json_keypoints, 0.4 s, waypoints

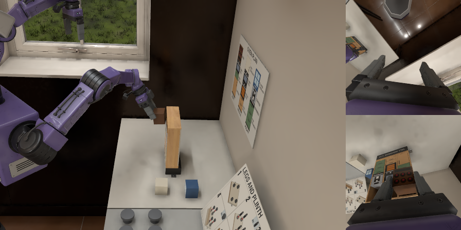R 678 -180 241, 31 -40 -86, 79 61 0, 56. L 527 203 565, 0 0 -100, 0 100 0, 94. Base. Camera -315 -1151 1069, 65 56 -51, 67 -74 5
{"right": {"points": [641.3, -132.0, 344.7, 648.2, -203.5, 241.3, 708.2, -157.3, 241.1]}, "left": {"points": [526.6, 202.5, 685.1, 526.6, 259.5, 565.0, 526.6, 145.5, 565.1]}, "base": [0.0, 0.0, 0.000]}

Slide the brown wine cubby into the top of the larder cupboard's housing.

{"right": {"points": [654.7, -161.5, 354.0, 666.4, -221.4, 245.6, 714.1, -176.4, 245.7]}, "left": {"points": [526.7, 202.2, 685.1, 526.7, 259.3, 565.1, 526.7, 145.3, 565.0]}, "base": [-0.1, 0.0, 0.000]}
